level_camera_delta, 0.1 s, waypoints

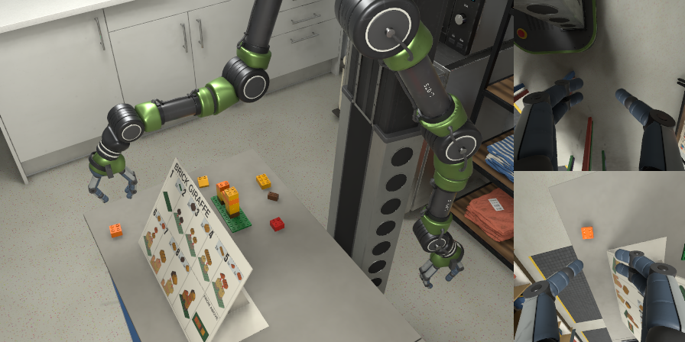R -398 1017 1014, 2 100 0, 93 -2 36, 46, tips 0 -32 145, 12 31 146, -12 31 147. L 516 1301 928, 2 100 0, 98 -2 20, 46, tips 0 32 145, 12 -31 147, -12 -31 147. Base. Camera 1985, -1 68 73, 100 2 0

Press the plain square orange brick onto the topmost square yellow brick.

R479558506500499501499t500501500i500500500m500500500 L501500500500500500499t500500500i500500500m500500500 B500500500
